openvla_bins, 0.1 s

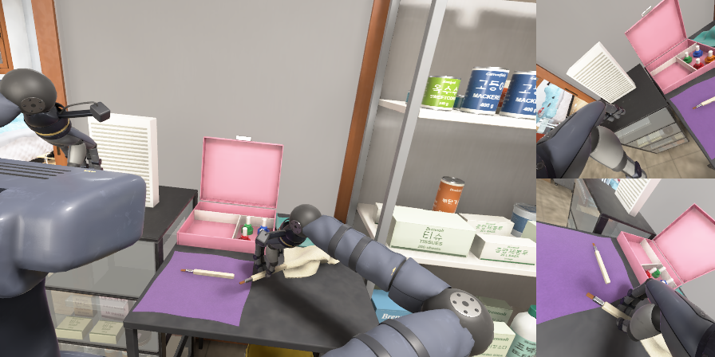R -7 244 786, -9 94 33, -58 -32 75, 7, tips 15 34 124, 24 56 125, 7 57 125, -10 42 56, -22 41 51. L -401 7 650, -9 94 33, 7 34 -94, 96, tips 15 12 123, 21 -106 124, 4 -106 125, -13 -107 122, -28 -104 102. Base. Camera 545, 9 -94 -33

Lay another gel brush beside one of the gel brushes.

116 127 128 126 143 132 0 128 128 128 128 128 128 128 128 128 128 128 128 128 128 128 128 128 128 128 128 128 255 128 128 128 128 128 128 128 128 128 128 128 128 128 128 128 128 128 128
